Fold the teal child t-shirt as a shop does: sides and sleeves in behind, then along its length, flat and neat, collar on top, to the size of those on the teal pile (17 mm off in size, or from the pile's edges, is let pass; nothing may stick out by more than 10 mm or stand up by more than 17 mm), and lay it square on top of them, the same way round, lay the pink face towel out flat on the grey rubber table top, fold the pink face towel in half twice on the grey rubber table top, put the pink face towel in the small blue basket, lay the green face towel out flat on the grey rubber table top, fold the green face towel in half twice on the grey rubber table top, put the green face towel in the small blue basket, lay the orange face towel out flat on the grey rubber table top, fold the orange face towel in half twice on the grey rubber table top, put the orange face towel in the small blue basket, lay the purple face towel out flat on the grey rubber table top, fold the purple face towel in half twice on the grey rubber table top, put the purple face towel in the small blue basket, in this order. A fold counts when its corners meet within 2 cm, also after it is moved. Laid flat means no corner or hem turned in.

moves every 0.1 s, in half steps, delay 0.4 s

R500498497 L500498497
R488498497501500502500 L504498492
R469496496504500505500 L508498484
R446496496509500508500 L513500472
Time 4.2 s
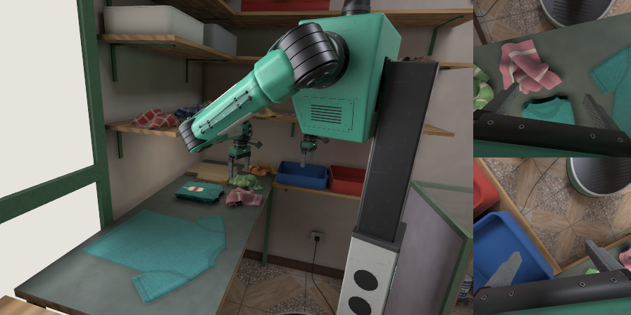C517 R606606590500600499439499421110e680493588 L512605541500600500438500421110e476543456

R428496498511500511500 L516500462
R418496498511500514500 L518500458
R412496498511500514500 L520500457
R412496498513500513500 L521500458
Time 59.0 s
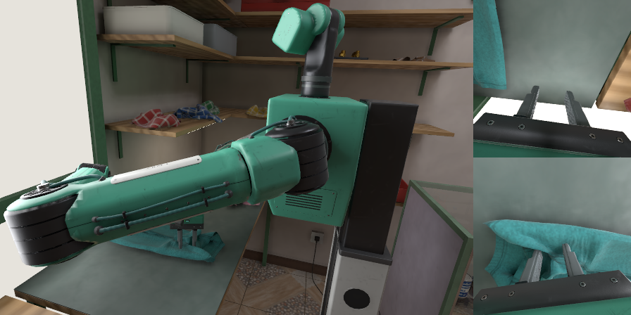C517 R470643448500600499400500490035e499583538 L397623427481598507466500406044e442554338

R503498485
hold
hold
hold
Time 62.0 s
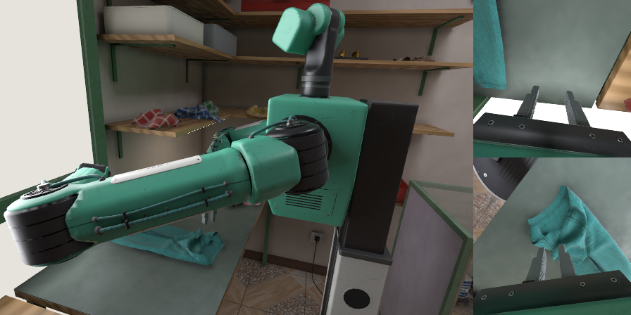C517 R488622458494600505424499435021e497568547 L397623427481598507466500406044e442554338

hold
R508502507499494498497
R514508512498488497493
R519518518496482495500
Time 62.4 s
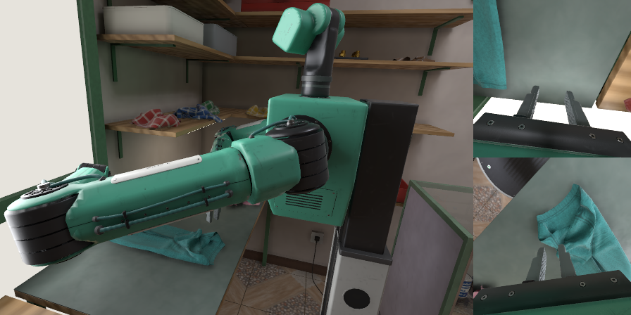C517 R490622460494600506427499431021e499567550 L397623427481598507466500406044e442554338

R522530518495478494496
R521540517494476492500
R515546513495476494500
R509556508496478495500
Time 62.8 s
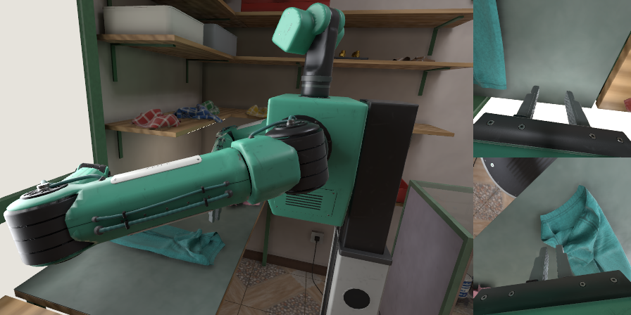C517 R492623462495600505432500427014e500567552 L397623427481598507466500406044e442554338

R508562504498480497500
R505556504500484500500e506514498
R503542500500490500500
R502520499500496500500
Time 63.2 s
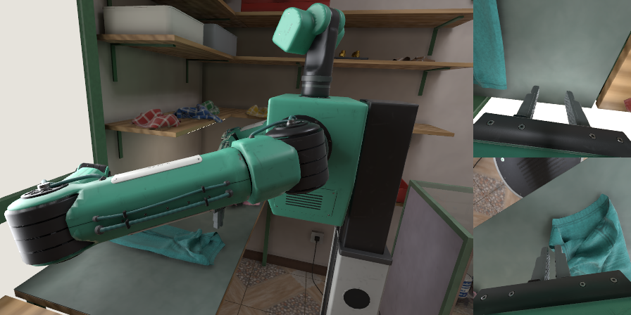C517 R495632465499600500446500416010e506569557 L397623427481598507466500406044e442554338

R503504500
hold
hold
hold
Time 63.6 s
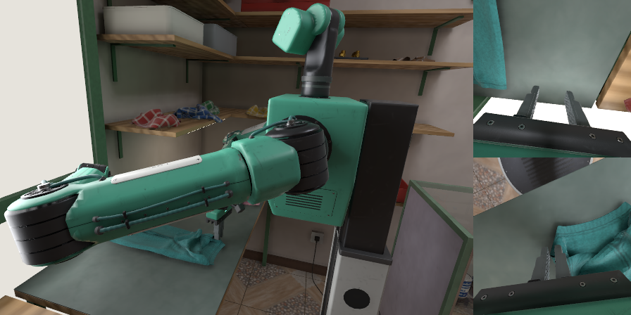C517 R496644466501600500455500411010e508572557 L397623427481598507466500406044e442554338

hold
hold
R500500497
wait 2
R501498502
hold
R502500499
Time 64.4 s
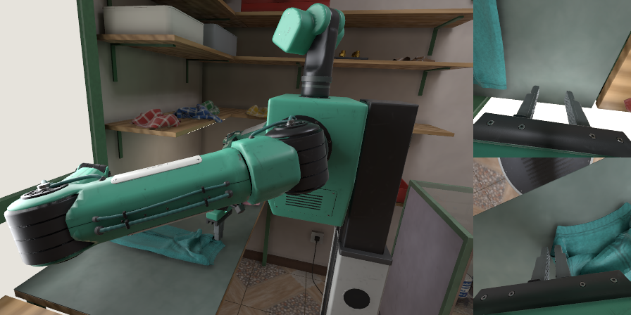C517 R496644466500600500455500411010e509573557 L397623427481598507466500406044e442554338

R502504499
R503508500
R503508500
R503508500
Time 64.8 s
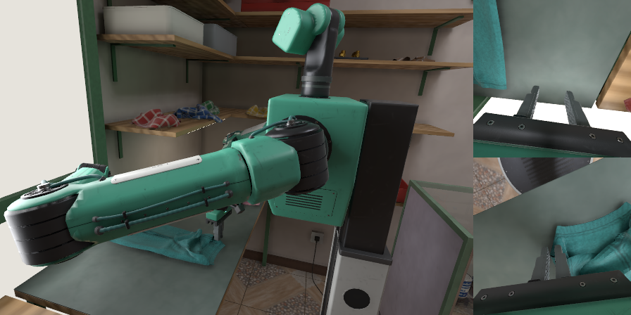C517 R496644466500600500455500411010e509573557 L397623427481598507466500406044e442554338

R502508499
R502508499
R503506500
R503506500
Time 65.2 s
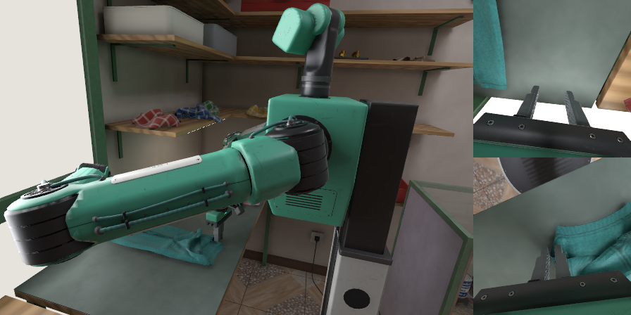C517 R496645466500600500455500411010e509574556 L397623427481598507466500406044e442554338

R503508500
R503508500
hold
hold
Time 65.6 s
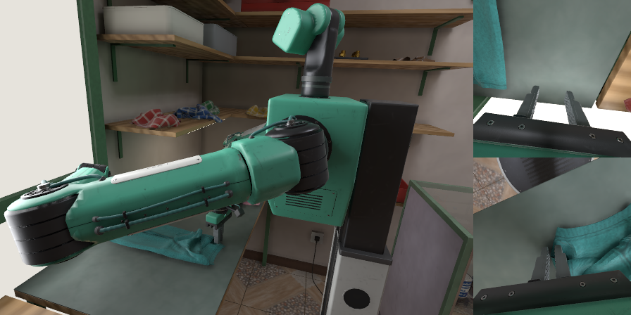C517 R496647466500600500455500411010e509575556 L397623427481598507466500406044e441554338

hold
R503488500
R501466502502500499500
R501440502
R502426503
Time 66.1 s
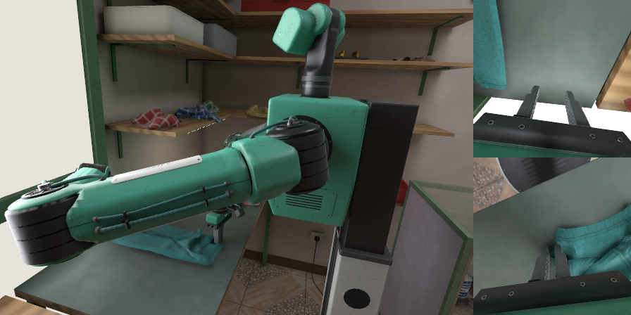C517 R496647465500600499455499411010e509575556 L397623427481598507466500406044e442554338

R501436502e486462505
R503456500
R503478500
R503492500
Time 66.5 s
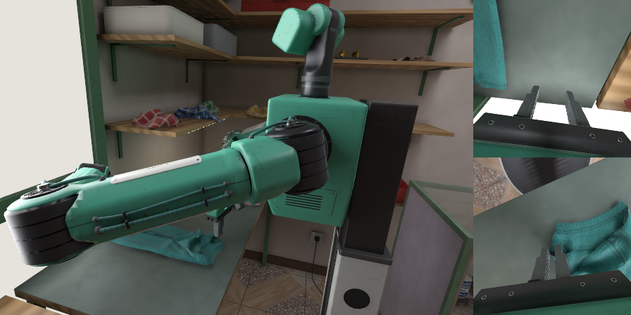C517 R496640466500600500455500411010e508572557 L397623427481598507466500406044e441554338

hold
hold
R500526503500490500490
R496554505500480500500
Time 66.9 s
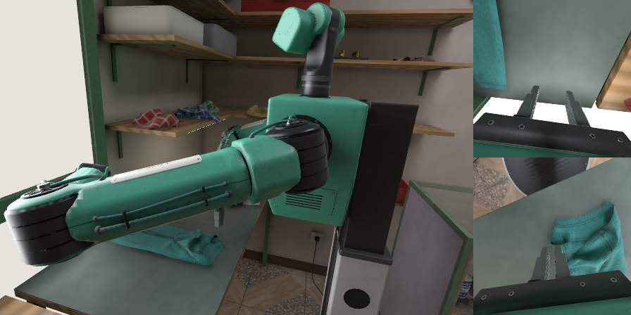C517 R496630466500600500455500411010e507566558 L397623427481598507466500406044e442554338

R495568506
R497566502500496500500
R500540500
R502512499
hold
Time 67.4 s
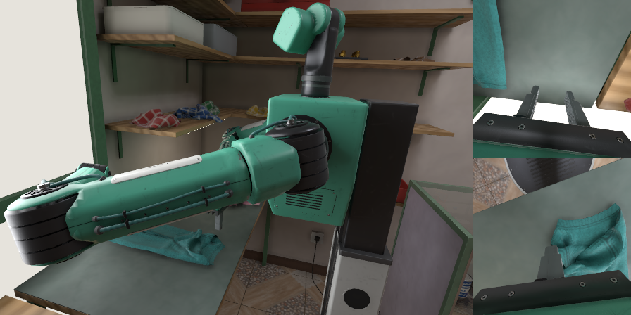C517 R495636467501600500462500408000e508568558 L397623427481598507466500406044e442554338

hold
hold
R501504502
R501508502
